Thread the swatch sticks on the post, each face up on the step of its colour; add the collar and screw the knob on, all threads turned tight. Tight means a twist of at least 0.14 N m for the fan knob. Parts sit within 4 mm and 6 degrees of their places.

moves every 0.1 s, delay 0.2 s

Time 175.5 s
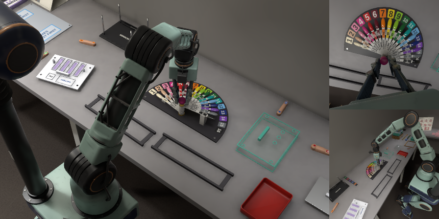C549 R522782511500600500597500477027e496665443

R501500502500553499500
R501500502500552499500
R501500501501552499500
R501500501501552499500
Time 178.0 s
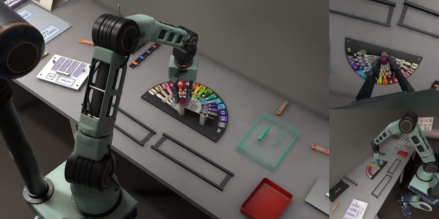C549 R522783511500600500401500514027e476664455

hold
R500501500499488500500
R500501500499467500500
R500501500499452500500
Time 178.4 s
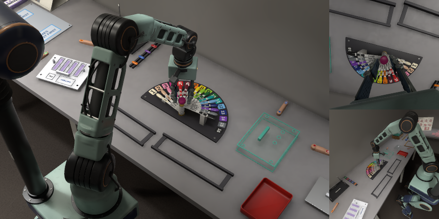C549 R522782512501600501401501514039e476663454

R500500499499448501500
R500500500499449501500
R501500500500448500500
R500500500500448500500
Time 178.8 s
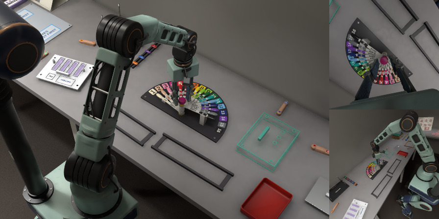C549 R522782511501600500412501453039e480663452

R500500500499448500500
R500500500499447501500
R500500500499447501500e515501491
R500500500500448500500
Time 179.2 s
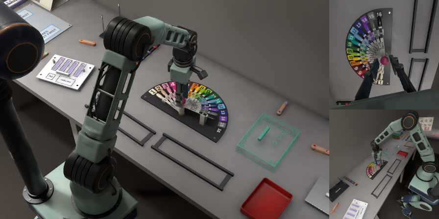C549 R522782512501600500471501404039e484663449

R500500500500449500500
R500500500499448500500
R500500500499448500500
R500500500499448501500
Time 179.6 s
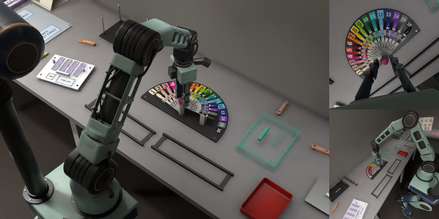C549 R522782512501600501557500418039e491664445

R500500499499448501500
R500500500500449500500
R500500500500447500500
R500500500499448500500
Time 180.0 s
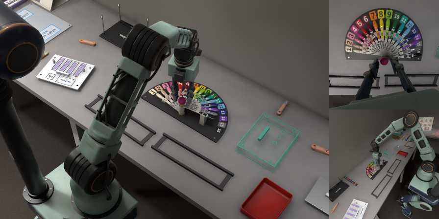C549 R522782511501600500599499483039e497665442

R500501500499448500500
R500501500500448501500e517506491
R500500500500447501500
R500500500500448500500
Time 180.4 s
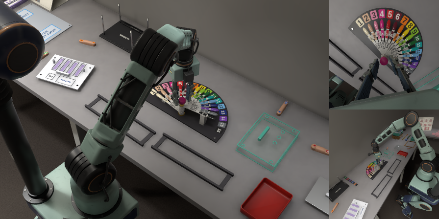C549 R522782511501600500581499558039e503667439

R499500500500448500500
R500500500499448500500
R500500500499448500500
R500500500500448501500
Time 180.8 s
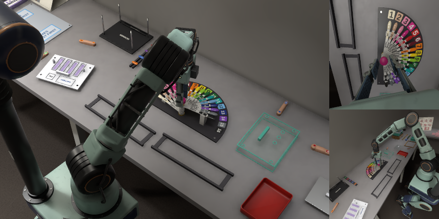C549 R523782511501600500525499597039e507669436

R500500499500447501500e519512491
R500500500500448500500
R500500500500448500500
R499500500500448501500
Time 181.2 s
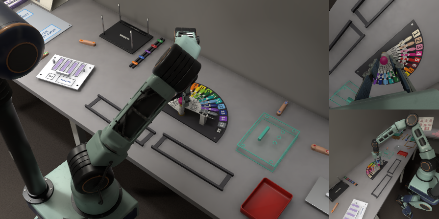C549 R523781511501600500448500585039e515673433

R500501500500448501500
R500501500500459500500
R500500500500480500500
hold
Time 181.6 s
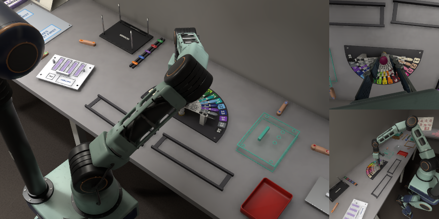C549 R523781511501600500403501523039e521679430

hold
R500500500500501500475
hold
hold
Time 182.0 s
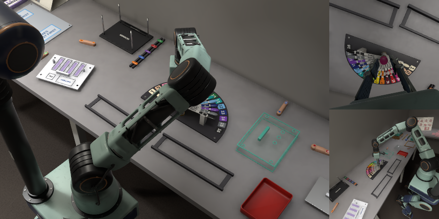C549 R523781511501600500400501506039e523680430

hold
hold
hold
R499500500500512500500
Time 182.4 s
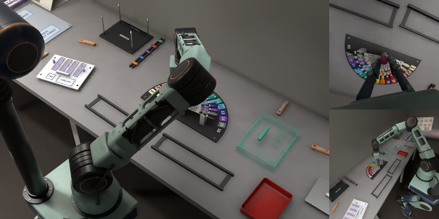C549 R523781511501600500400501506027e522680430

R499500500500533500500
R499500500500547500500
R499500500500552500500e486489506
R499500500500552500500
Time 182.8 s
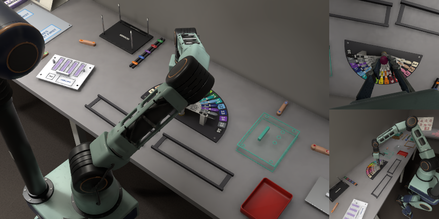C549 R523781511501600501407500538027e519676431

R499500500500553500500
R499500500500553499500
R499500500500553499500
R499500501500553500500
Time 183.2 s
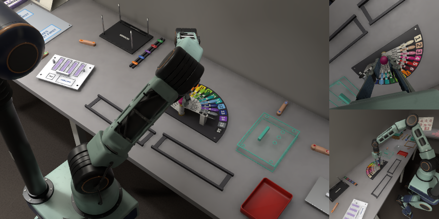C549 R523782511501600501453500588027e514673433

R499500501500551500500
R499500501500552500500
R499500501500553500500
R499500501500553500500e488495507
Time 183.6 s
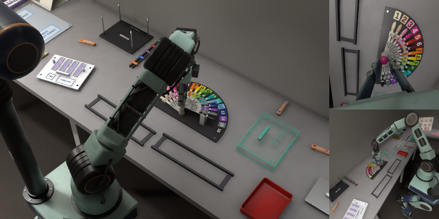C549 R523782511501600500530500595027e507669437

R499500502500552499500
R499500502501552499500
R500500502501553499500
R500500502501552499500
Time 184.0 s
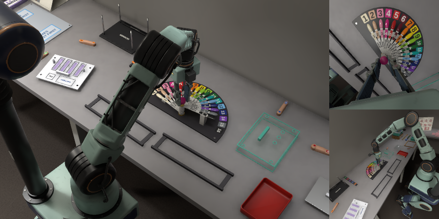C549 R523782511501600500589500546027e501666440

R500500502501552499500
R500500502501552499500
R501500502501553499500
R501500502501552499500
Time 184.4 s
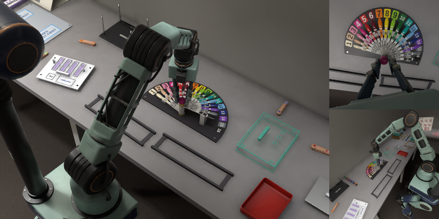C549 R522782511500600500595500468027e495664443

R501500502501552499500
R501500502501552499500e491499506
R501500502501552499500
R501500501501553499500
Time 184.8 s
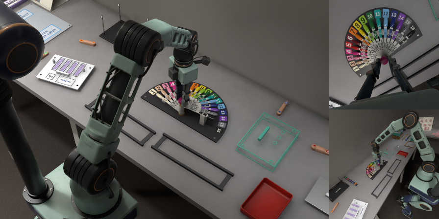C549 R522782511500600500534500406027e489663447

R501500501501552499500
R501500501501552499500
R501500501501552499500
R501500501501553499500
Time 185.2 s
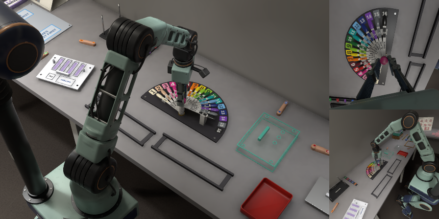C549 R522782511500600500457500410027e484663450

R501500500501553499500
R501500500501553499500
R501500500501552498500
R500500500501539498500
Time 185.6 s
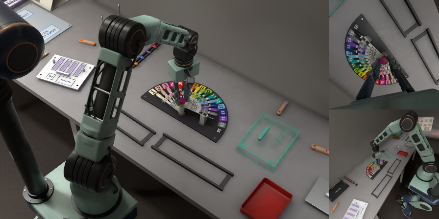C549 R522782512500600500409500459027e480664453

R500500500500519499500
hold
hold
hold
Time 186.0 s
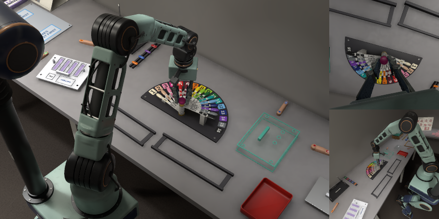C549 R522783512500600500401500514027e476664455

hold
R500500500500500499500
R500501500
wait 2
R500501500500500500512
hold
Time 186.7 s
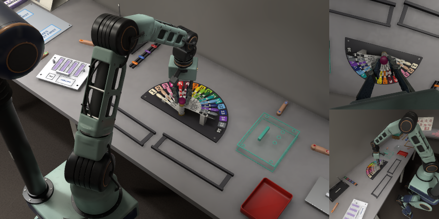C549 R522783512501600500401501514027e476664455

hold
hold
R500500500500488499500
R500500500499467500500
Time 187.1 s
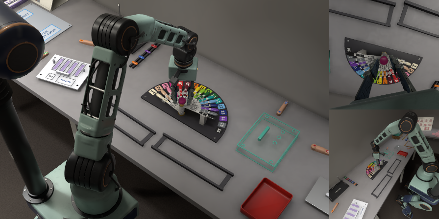C549 R522783512500600500401500514039e476664455

R500500500499453500500e514499492
R501500500499448500500
R501499500500448500500
R500499500500448501500
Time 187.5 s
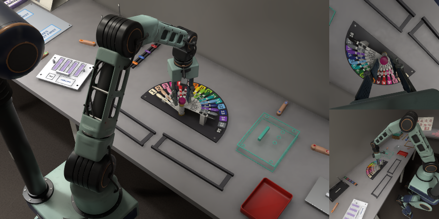C549 R522783511501600500411501454039e480663452

R500500500499448500500
R500500500499448500500
R499500500499448500500
R500500500499448501500
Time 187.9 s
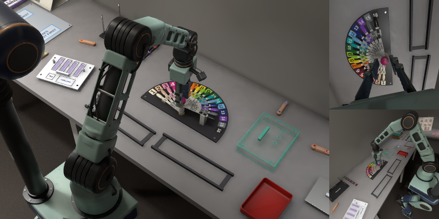C549 R522783512501600500462501408039e484663450

R500500500499448501500
R501500500500447501500
R500500500500448500500
R500501500499448500500
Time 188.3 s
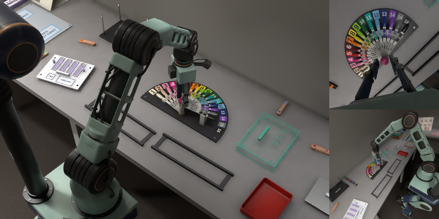C549 R522782512501600500540500408039e489664447

R500501500499447500500
R500500500500448501500
R500500499500448501500
R500500500499447500500
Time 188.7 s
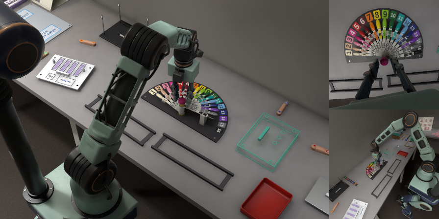C549 R522782512501600500593499464039e494664444

R500500500499447500500e516505492
R499500500500448500500
R500500500500449501500
R500500500500448501500
